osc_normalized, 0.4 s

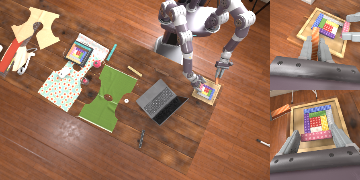R 541 223 915, 21 77 -60, 97 -26 0, 82. L 438 336 935, 84 3 -54, 4 -100 0, 20. Base. Camera 868 -282 2226, -14 -3 -99, -19 98 -1

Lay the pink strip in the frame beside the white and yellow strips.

[-0.006, 0.012, -0.044, 0.000, 0.000, 0.000, -0.53, 0.000, 0.000, 0.000, 0.000, 0.000, 0.000, 1.00, 0.000, 0.000, 0.000]
